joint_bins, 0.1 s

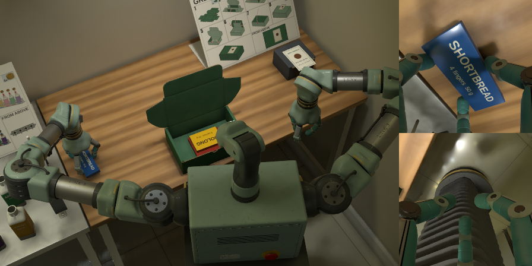R joints 118 50 -111 131 -105 96 17, 368 -220 950, 0 0 -100, -87 -50 0, 28, tips 0 -22 147, 19 11 147, -19 11 147. L joints 108 79 -122 100 -115 90 -68, 403 505 827, 0 0 -100, 47 -88 0, 70, tips 0 34 147, 39 -27 147, -39 -27 146. Torso joints 296. Base. Camera -592 95 2262, 60 1 -80, -5 -100 -4

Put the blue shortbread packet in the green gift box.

128 128 128 128 128 128 128 50 128 128 128 128 128 128 128 128 128 132 127 132 140 125 139 146 99 128 128 128 128 128 128 128 128 128 128 128 128 128
